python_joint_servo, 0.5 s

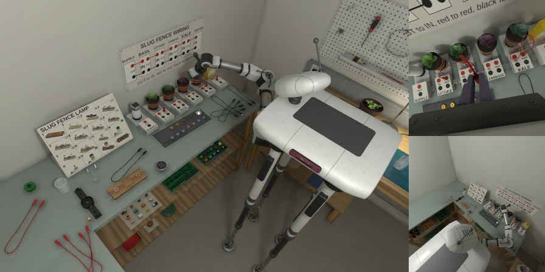R joints 59 106 -74 100 -95 83 52, 830 -65 1103, 51 -7 -86, -13 -99 0, 10. Torso joints 615. Base. Camera -90 969 2166, 39 -53 -76, -74 -67 9
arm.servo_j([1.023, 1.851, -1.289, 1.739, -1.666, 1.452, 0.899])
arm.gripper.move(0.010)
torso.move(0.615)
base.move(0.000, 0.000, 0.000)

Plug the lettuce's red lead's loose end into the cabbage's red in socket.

arm.servo_j([1.140, 1.670, -1.405, 1.823, -2.047, 1.112, 0.880])
arm.gripper.move(0.000)
